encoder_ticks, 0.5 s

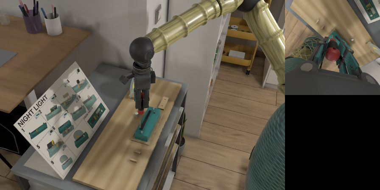R joints 137 12 65 96 -45 -77 -152, 636 136 256, 1 0 -100, 64 -77 0, 31. Torso joints 517. Camera 174 845 1026, 41 -63 -66, -84 -54 0
3601,2182,2793,3138,1535,1174,323,31,517

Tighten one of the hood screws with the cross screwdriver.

3595,2186,2796,3147,1527,1174,331,0,517
